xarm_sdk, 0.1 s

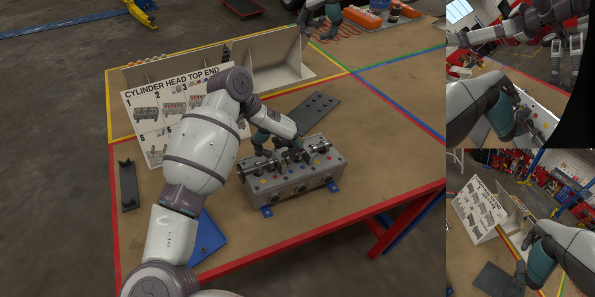R 797 -257 363, 0 0 -100, 98 20 -1, 13, tips 24 35 134, 26 82 135, 9 55 92. L 628 64 188, 0 -1 -100, 66 75 -1, 11, tips 24 -36 133, 26 -80 135, 9 -54 92. Base. Camera 303 428 752, 58 -35 -73, -59 -80 -9
right.set_servo_cartesian([796.8, -257.2, 363.0, -179.7, 0.1, 101.3])
right.set_gripper_position(94)
right.move_thumb(23.5, 34.7, 133.5)
right.move_index(25.9, 82.0, 135.5)
right.move_middle(8.5, 54.5, 92.4)
left.set_servo_cartesian([627.7, 64.1, 187.9, -179.6, 0.3, 139.0])
left.set_gripper_position(77)
left.move_thumb(24.3, -36.2, 132.8)
left.move_index(26.1, -80.4, 134.9)
left.move_middle(8.9, -54.5, 92.5)
base.move(0.0, 0.0, 0.0)

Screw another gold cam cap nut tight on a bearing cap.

right.set_servo_cartesian([797.2, -257.4, 363.2, -179.7, 0.1, 101.3])
right.set_gripper_position(95)
right.move_thumb(23.6, 34.2, 133.5)
right.move_index(25.5, 82.7, 135.4)
right.move_middle(8.5, 54.7, 92.0)
left.set_servo_cartesian([634.1, 79.1, 195.8, -179.3, 0.4, 148.5])
left.set_gripper_position(76)
left.move_thumb(24.4, -35.9, 132.8)
left.move_index(26.2, -80.5, 134.8)
left.move_middle(8.9, -54.6, 92.0)
base.move(-0.1, 0.0, 0.0)
